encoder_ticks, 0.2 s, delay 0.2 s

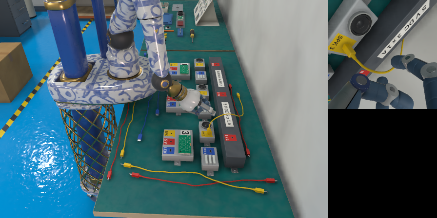R joints 57 35 4 134 -77 -42 11, 428 -215 121, 71 17 -68, 65 20 73, 34, tips 0 29 102, 19 11 147, -20 11 146. Torso joints 590. Base. Camera 311 -1061 780, -6 79 -61, 100 6 -2
2702,2451,2093,3574,1169,1572,2169,34,0,29,102,19,11,147,-20,11,146,590,0,0,2048

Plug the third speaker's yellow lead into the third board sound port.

2433,2333,2158,3577,1526,1925,2305,34,0,29,103,19,11,147,-20,12,146,590,0,0,2048
